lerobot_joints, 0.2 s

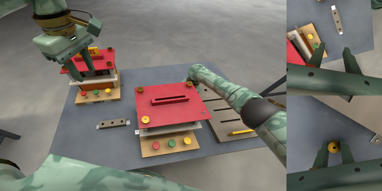R joints 71 13 -77 45 94 -91 -92, 602 -167 14, 0 0 -100, -50 -87 0, 26. L joints 106 58 -72 126 160 -136 -159, 367 240 356, 0 0 -100, -98 22 0, 42. Torso joints 316. Base. Camera 147 14 583, 59 12 -80, 19 -98 0
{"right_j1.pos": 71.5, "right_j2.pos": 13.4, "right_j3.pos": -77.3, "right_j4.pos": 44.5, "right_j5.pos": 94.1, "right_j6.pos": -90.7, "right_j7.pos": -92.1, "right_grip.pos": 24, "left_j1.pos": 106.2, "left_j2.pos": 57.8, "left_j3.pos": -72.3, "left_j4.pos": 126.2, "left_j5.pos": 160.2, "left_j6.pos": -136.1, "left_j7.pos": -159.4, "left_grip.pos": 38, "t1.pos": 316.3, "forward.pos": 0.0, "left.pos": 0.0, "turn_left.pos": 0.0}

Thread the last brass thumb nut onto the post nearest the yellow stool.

{"right_j1.pos": 73.1, "right_j2.pos": 15.7, "right_j3.pos": -76.7, "right_j4.pos": 49.8, "right_j5.pos": 96.3, "right_j6.pos": -94.9, "right_j7.pos": -88.0, "right_grip.pos": 15, "left_j1.pos": 106.3, "left_j2.pos": 57.7, "left_j3.pos": -72.4, "left_j4.pos": 126.3, "left_j5.pos": 160.2, "left_j6.pos": -136.1, "left_j7.pos": -159.4, "left_grip.pos": 38, "t1.pos": 316.4, "forward.pos": 0.0, "left.pos": 0.1, "turn_left.pos": 0.0}
